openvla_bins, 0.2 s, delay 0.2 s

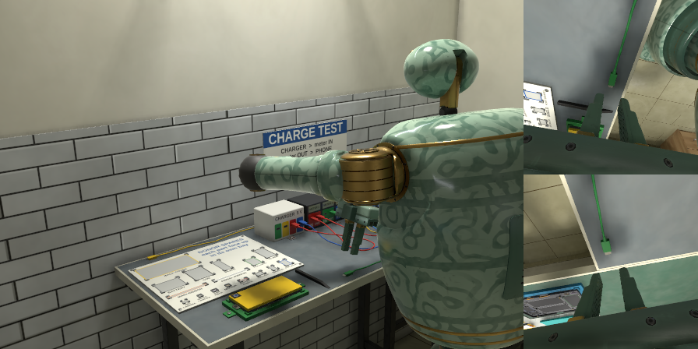R 642 81 1616, 35 80 50, -65 -18 74, 26. L 231 192 1310, -20 98 9, 60 19 -78, 22. Base. Camera 604, -3 -97 -26

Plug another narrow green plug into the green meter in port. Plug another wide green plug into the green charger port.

128 129 128 129 128 128 60 128 128 128 128 128 128 50 128 128 128
